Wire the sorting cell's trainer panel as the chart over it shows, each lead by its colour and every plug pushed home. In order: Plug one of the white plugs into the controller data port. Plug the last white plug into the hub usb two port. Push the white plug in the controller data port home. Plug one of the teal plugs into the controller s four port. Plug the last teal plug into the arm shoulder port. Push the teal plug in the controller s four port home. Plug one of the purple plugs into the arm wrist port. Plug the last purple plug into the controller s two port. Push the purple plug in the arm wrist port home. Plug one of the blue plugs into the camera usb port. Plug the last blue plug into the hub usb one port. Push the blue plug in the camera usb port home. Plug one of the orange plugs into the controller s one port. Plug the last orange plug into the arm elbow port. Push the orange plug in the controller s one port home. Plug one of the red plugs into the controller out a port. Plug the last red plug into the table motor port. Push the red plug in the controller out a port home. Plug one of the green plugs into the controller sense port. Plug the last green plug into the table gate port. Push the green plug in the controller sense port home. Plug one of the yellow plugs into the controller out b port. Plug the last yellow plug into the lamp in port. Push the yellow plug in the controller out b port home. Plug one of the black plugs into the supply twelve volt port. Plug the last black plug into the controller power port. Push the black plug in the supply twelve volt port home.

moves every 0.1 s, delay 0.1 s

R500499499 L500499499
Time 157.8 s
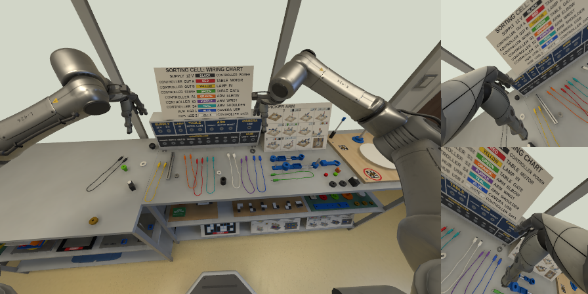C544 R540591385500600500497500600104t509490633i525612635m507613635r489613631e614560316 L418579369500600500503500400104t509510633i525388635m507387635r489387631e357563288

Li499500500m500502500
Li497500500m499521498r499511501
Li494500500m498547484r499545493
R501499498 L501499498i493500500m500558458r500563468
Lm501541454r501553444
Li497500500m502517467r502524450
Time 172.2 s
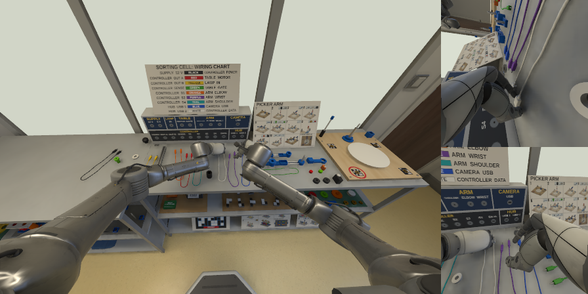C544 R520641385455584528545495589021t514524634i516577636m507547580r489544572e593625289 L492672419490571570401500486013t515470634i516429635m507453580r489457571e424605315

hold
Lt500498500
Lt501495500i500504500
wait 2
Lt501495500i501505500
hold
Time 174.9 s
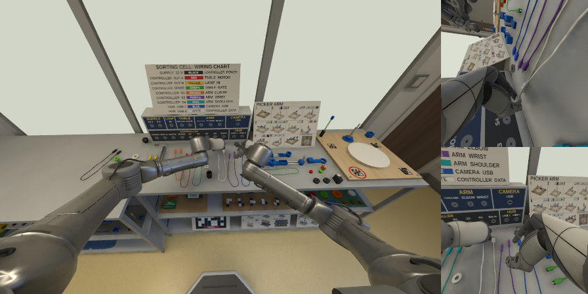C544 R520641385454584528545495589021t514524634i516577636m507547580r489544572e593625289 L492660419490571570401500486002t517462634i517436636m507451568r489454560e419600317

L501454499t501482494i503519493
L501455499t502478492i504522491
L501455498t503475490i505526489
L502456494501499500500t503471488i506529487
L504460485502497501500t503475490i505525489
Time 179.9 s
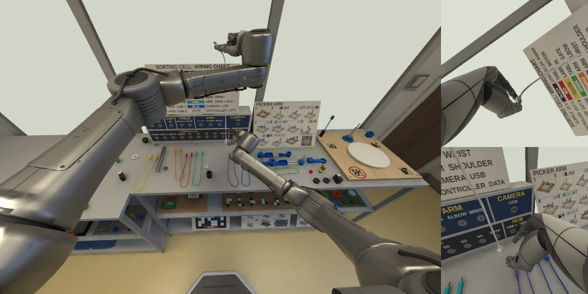C544 R514643410447577537557500582021t514524634i516577636m507547580r489544572e577623300 L497530422418509556443500418003t516462635i517436636m507451568r489454560e450539332

Lt502483494
Lt502483494
Lt502483494
Lt502483494
Lt502483494
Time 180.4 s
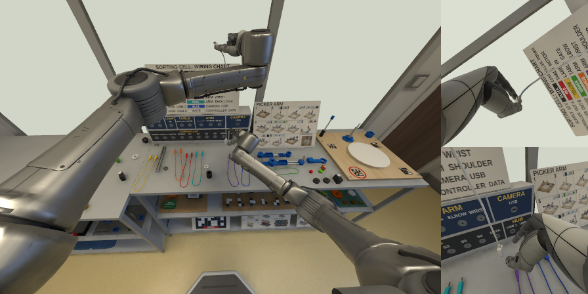C544 R514643410447577537557500582021t514524634i516577636m507547580r489544572e577623300 L497530422418509556443500418003t516462635i517436636m507451568r489454560e450539332

Lt502483494
Lt502483495
Lt502483495
Lt502483495
Lt502483494
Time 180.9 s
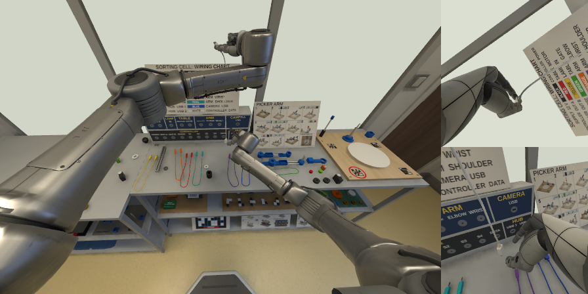C544 R514643410447577537557500582021t514524634i516577636m507547580r489544572e577623300 L497530422418509556443500418003t516462635i517436636m507451568r489454560e450539332

Lt502483494
Lt502483494
Lt502483494
Lt502483494
Lt502483494
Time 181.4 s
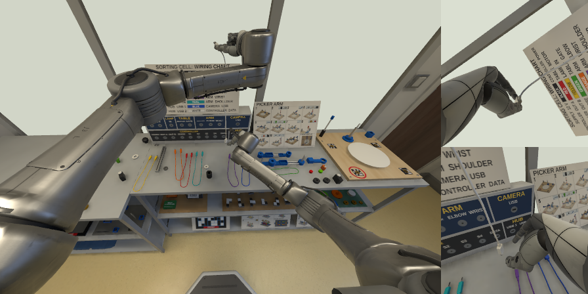C544 R514643410447577537557500582021t514524634i516577636m507547580r489544572e577623300 L497530422418509556443500418003t516462635i517436636m507451568r489454560e450539332

Lt502483495
Lt502483495
Lt502483495
Lt502483494
Lt502483494
Lt502483494
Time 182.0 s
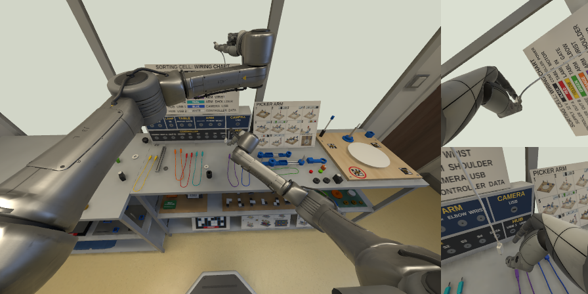C544 R514643410447577537557500582021t514524634i516577636m507547580r489544572e577623300 L497530422418509556443500418003t516462635i517436636m507451568r489454560e450539332

R500500498 Lt502483494
R501501497 Lt502483494
R502502496 Lt502483495
R501502497 Lt502483495
R500501498500499500500 Lt502483495
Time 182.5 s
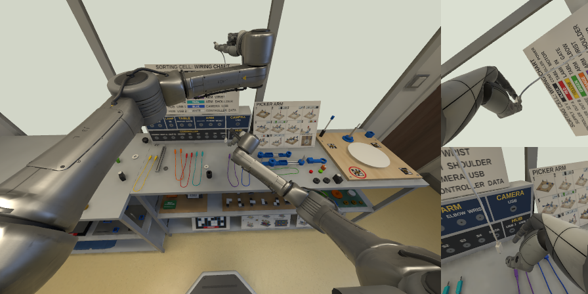C544 R514644410447577536557500582021t514524634i516577636m507547580r489544572e578623299 L497530422418509556443500418003t516462635i517436636m507451568r489454560e450539332

Lt502483494
L498499498t502483494
Lt502483494
Lt502483494
Lt502483494
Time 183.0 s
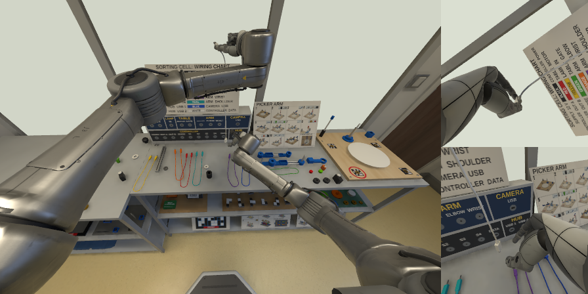C544 R515645409447577536556500583021t514524634i516577636m507547580r489544572e578623299 L497530421418509556443500418003t516462635i517436636m507451568r489454560e450539332

Lt502483494
Lt502483495
Lt502483495
Lt502483495
Lt502483494
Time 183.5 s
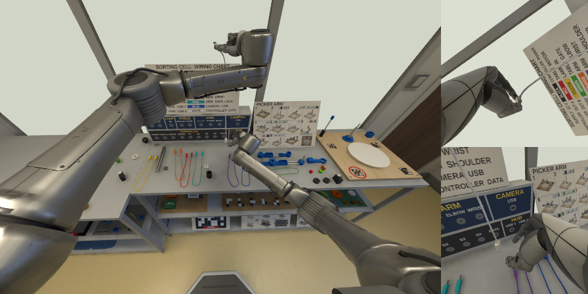C544 R515645409447577536556500583021t514524634i516577636m507547580r489544572e578623299 L497530421418509556443500418003t516462635i517436636m507451568r489454560e450539332

Lt502483494
Lt502483494
Lt502483494
Lt502483494
Lt502483495
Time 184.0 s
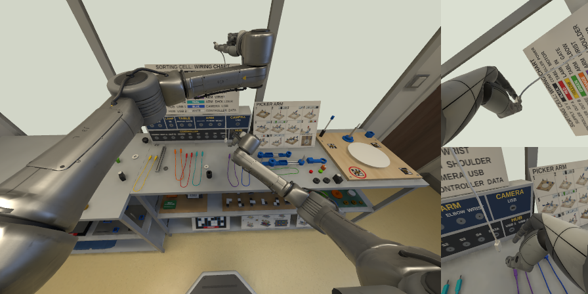C544 R515645409447577536556500583021t514524634i516577636m507547580r489544572e578623299 L497530421418509556443500418003t516462635i517436636m507451568r489454560e450539332

Lt502483495
Lt502483495
R497499501 Lt502483494
R493499503500499500500 Lt502483494
R488499506500497500500 Lt502483494
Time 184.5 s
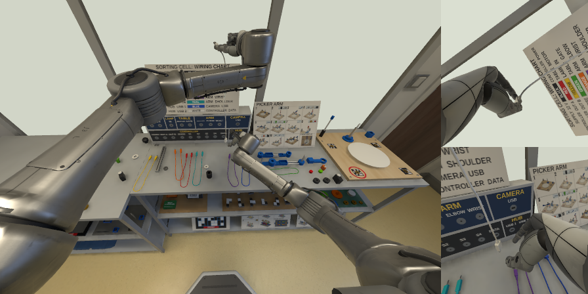C544 R513645410447577536556500583021t514524634i516577636m507547580r489544572e577623300 L497530421418509556443500418003t516462635i517436636m507451568r489454560e450539332

R486500508500496499500 Lt502483494
R488500508500497499500
R490498506500498500500
R494498502
hold
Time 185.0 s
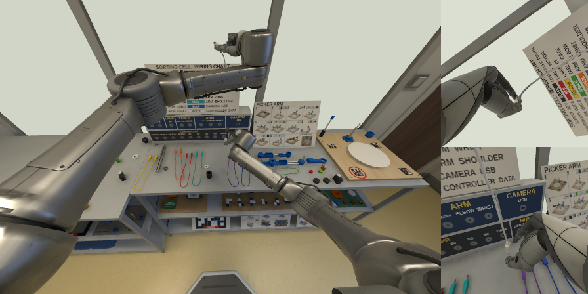C544 R508645414445577533552501586021t514524634i516577636m507547580r489544572e574621303 L497530421418509556443500418003t516462635i517436636m507451568r489454560e450539332

hold
hold
hold
hold
R498499501500494500500t500502501i500496500
R497499502501489500500t501504501i500494500e511488509
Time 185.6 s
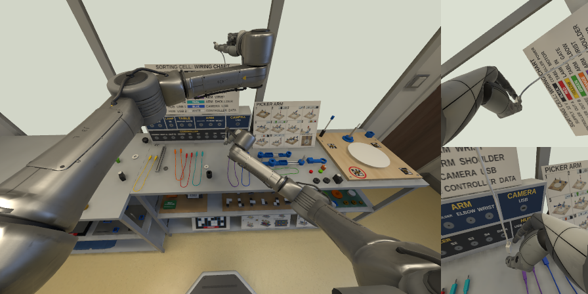C544 R508645414445577532551501586021t514524634i516577636m507547580r489544572e574621303 L497530421418509556443500418003t516462635i517436636m507451568r489454560e450539332

R497499504501485500500t501505500i500494500
R497499504500483500500t501506500i500494500
R497498504500482500500t501505500i500494500
R497498503500484500500t501504500i501494500
R499497502500490500500t501505500i501493500
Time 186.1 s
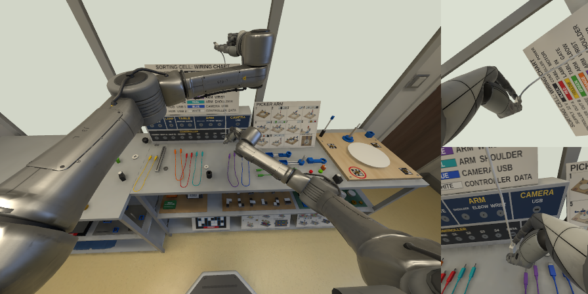C544 R506645416438577516526500597009t515532634i517567636m507547580r489544572e580613308 L497530421418509556443500418003t516462635i517436636m507451568r489454560e449539332

R500498500t501505500i501494500
R499498499500499500500t501505500
Rt501511496i502487495m500500499r500500498
Rt502523491i504475489m500500496r500500497
Rt504533485i506467482r500500497
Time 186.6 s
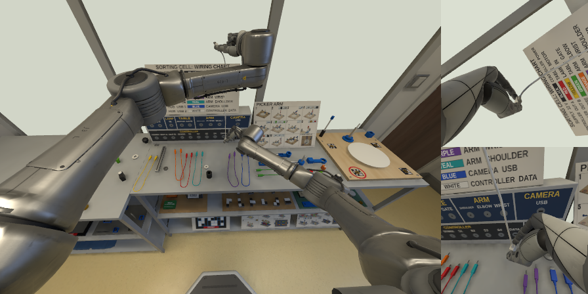C544 R506645416437577512520500598004t516535634i518562636m507547580r489544571e583610310 L497530421418509556443500418003t516462635i517436636m507451568r489454560e449539332

Rt503533486i505469484m500500497r500500497
Rt504533486i505468483m500500497r500500497
Rt504533486m500500497r500500497
Rt504533486m500500497r500501497
Rt504533485m500500497r500501497
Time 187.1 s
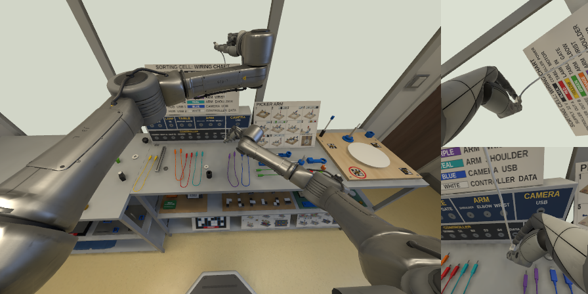C544 R506645416437577512520500598003t516535634i517561635m507547574r489544565e582610310 L497530421418509556443500418003t516462635i517436636m507451568r489454560e450539332

Rt504533485i506469484m500500497r500501497
Rt504533485m500500497r500501497
Rt504533486m500500497
R501498497502499498500t504532486i506468483m500501497r500501498 L499502496499502499500
R502497494503497496500t504532486 L498505494498503499500
R504496490505494493500t504532485r500501499 L498511491497505499500
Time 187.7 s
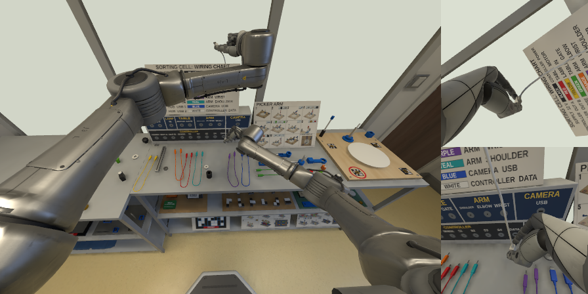C544 R506645416438577513519499598002t516536634i518561635m507548569r489546561e583610310 L498530421419509557442500418003t516462635i517436636m507451568r489454560e449540332

R506494488507492490500t504533486 L498515488496507498500
R507493486508491488500t504533486 L498519486494509497500e476512502
R508492485508490487500t503532486 L497521486493510497500t503480493i504521492r500500501e475511501
R507493484508489486500t503532486 L498521486493510497500t503476491i504524490
R508494484509489486500t503533486 L498522486494510497500t504473489i504527488
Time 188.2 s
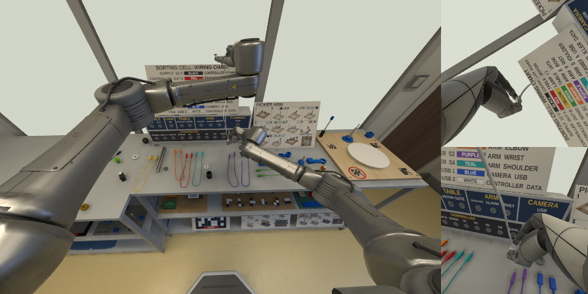C544 R511643410453587515502484599003t516536634i518561635m507549568r489547560e593607308 L498541416429518568430495429002t516462635i519436636m507451568r489454560e436546333

R508493485509490487500t503533486 L498521486494510497500t504470487i504530486
R508494484508490487500t503533486 L498521486493510497500t505467485i507533484
R508493484508489487500t503533486 L498521486493510497500t505466484i507534483
R508493484508489487500t503533486 L497521486493509497500t505466485
R508494484509490487500t503533486 L498521486493509497500t505466485
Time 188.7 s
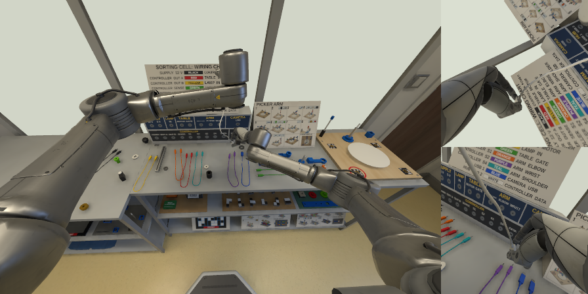C544 R516640402471593523478471593003t516536634i518561635m507549568r489547560e602602306 L498553409444530577418491443002t517461634i517436636m507451568r489454560e424554332

R508494484509490487500t503533486e516487499 L498521487494510497500t505466485
R508494484508490487500t503533486 L498522487494510497500t504469486i506531485e479511495
R508494484508489487500t503533486 L497521487493510497500t505468485i507533484e479512494
R508494484508489487500t503533486 L497520488493510497500t505466485i507534483e481512494
R508495485508490487500t503533486 L498521488493510497500t504469487i506531485e480512493
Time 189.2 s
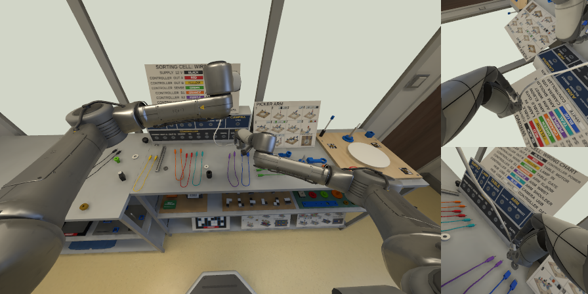C544 R521637396487594533457465583003t516536634i518561635m507549568r489547560e609597304 L498563404458540581410490458002t517461634i517436636m507451568r489454560e416558330

R508495486509490487500t503533486 L498521489494510497500t505468486i507533484
R508495486509490487500t503533485 L498521489493510497500t505466485i507534483
R508495486508489487500t503533485 L497522490493510497500t505466484
R508495486508490487500t503533486 L498521489493510496500t505466484
R509495486508490486500t503533486 L497522490494510496500t505466485
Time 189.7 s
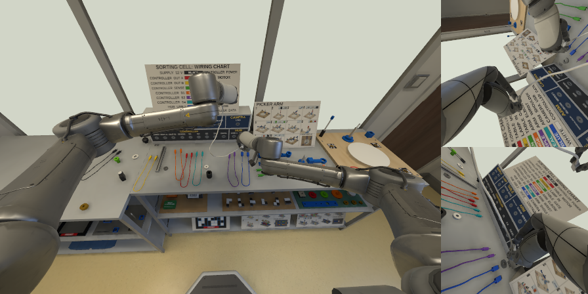C544 R526635389502589546434466567003t516536634i518561635m507549568r489547560e616592302 L498575399475551582403490477002t517461635i517436636m507451568r489454560e406564326

R509495486508490486500t503533486 L498521490494510497500t505466485
R509495486509490487500t503533486 L498521490493510497500t505466485
R509495486509490487500t503533486 L498521490493511497500t505466484
R509496486508489487500t503533486 L498521490493511497500t505466484
R510495487508490487500t503533486 L498521490494510497500t505466484
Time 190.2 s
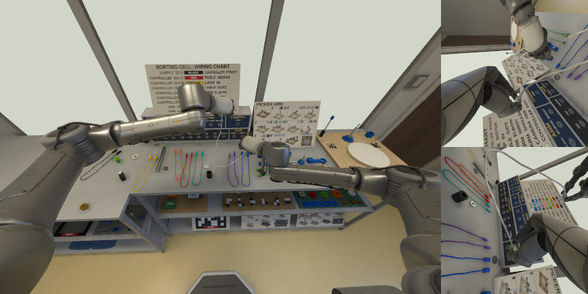C544 R531632383512578561416475549003t516536634i518561635m507549568r489547560e623586299 L498587394493562578400494495002t517461635i517436636m507451568r489454560e398569322

R509495486509490487500t503533485 L498522490494510497500t505466484
R509495486509490487500t503533485 L498522491493510497500t504470487i506532485
R509496487508490487500t503533486 L498520491493510497500t504468486i506533484
R509497488507491488500t503533486 L498518492494509497500t505466484i507534482
R506497491505493491500t503533486 L499514493496507498500t504466484
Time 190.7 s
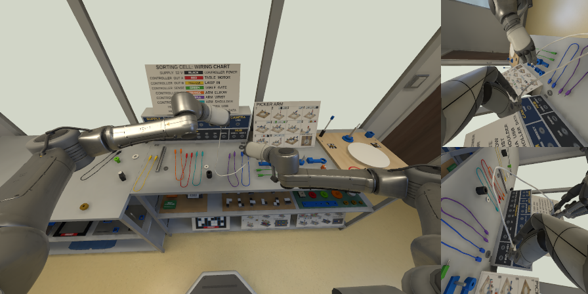C544 R537630377517564575405490529003t516536634i518561635m507549568r489547560e629580295 L499599389510570571401500514002t517461635i518436636m507451568r489454560e392570319

R504497494504496494500t503533486 L499509495497504499500t504470487i505532485
R502499496t503533486 L499504497498502499500t503477491i504524490m500500499r500499499
Rt503533486 Lt502484495i503517494
R499499499t503533485 Lt502484495
Rt503533485 Li500518493
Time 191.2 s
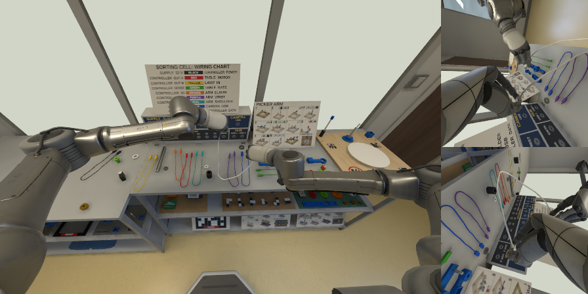C544 R539629375517558580403498522003t516536634i518561635m507549568r489547560e631577293 L499604387516573566402503521002t517462635i520436636m507451567r489453560e390569318

Rt503533486 Lt503483494r500501500
Rt503533486
Rt503533486
Rt503533485 B503497502
Rt503533485 B510489509
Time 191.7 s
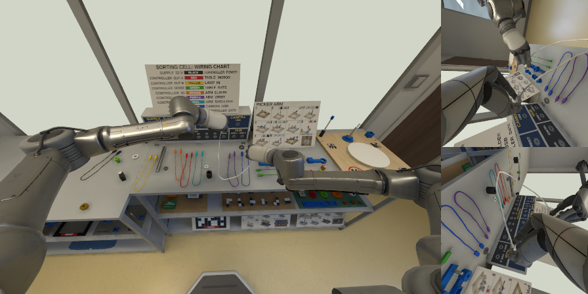C544 R539629375517558580403498523003t516536634i518561635m507549568r489547560e631577294 L499604387516573566402503521003t516462635i517436636m507451567r489454560e390569318

Rt503533486 B519479518
Rt503533486 L502502502 B528469527
Rt503533486 B536461533
Rt503533485 B541456537
Rt503533485 B543454540
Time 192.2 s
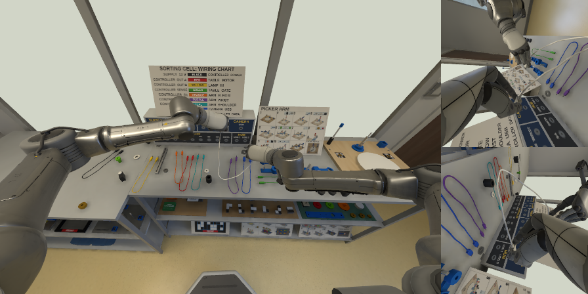C544 R539629375517558580403498523003t516536634i518561635m507549568r489547560e632578298 L499604388516573566402503521003t516462635i517436636m507451567r489454560e392569320

Rt503533486 B543455540
Rt503533486 B540459537
Rt503533486 B534464532
Rt503533485 B526472524
Rt503533485 B517482515
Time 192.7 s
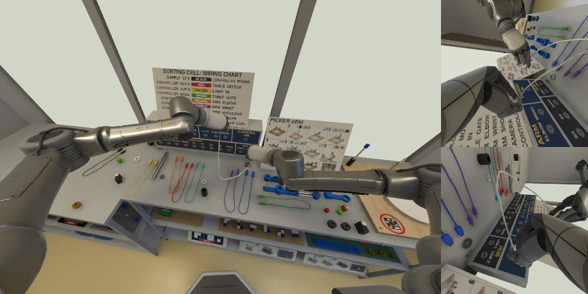C544 R538629374517558580403498523003t516536634i518561635m507549568r489547560e630577293 L498604387516573566402503521003t516462635i517436636m507451567r489454560e389569317

Rt503533486
Rt503533486
Rt503533486
Rt503533485
Rt503533485
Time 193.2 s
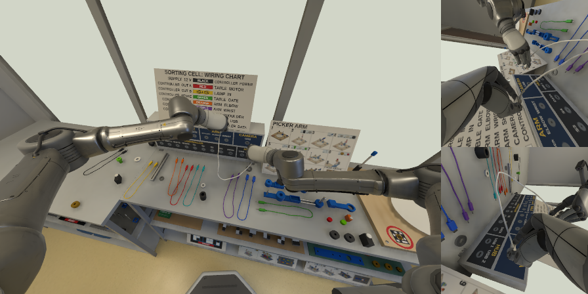C544 R539628375517558580403498523003t516536634i518561635m507549568r489547560e631577294 L499604387516573567402503521003t516462635i517436636m507451567r489454560e391569319

Rt503533486
Rt503533486
Rt503533486
Rt503533485
Rt503533485
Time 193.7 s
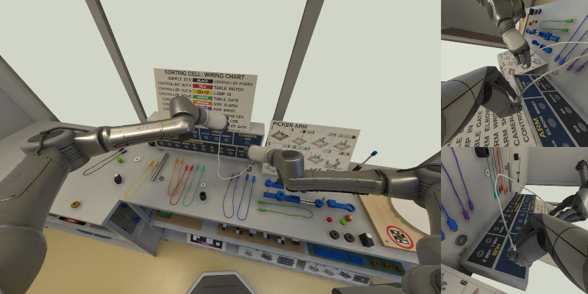C544 R539629375517558580403498523003t516536634i518561635m507549568r489547560e631577293 L499604387516573566402503521003t516462635i517436636m507451567r489454560e390569318

Rt503533485
Rt503533486
Rt503532486
Rt503532486
Rt503533485
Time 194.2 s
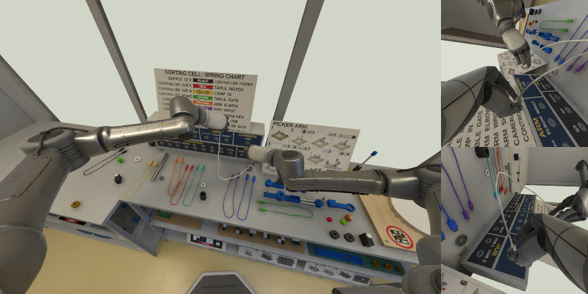C544 R539629375517558580403498523003t516536634i518561635m507549568r489547560e631577293 L499604387516573566402503521003t516462635i517436636m507451567r489454560e390569318

Rt503533486
Rt503533486
Rt503533486
Rt503533485
Rt503533485
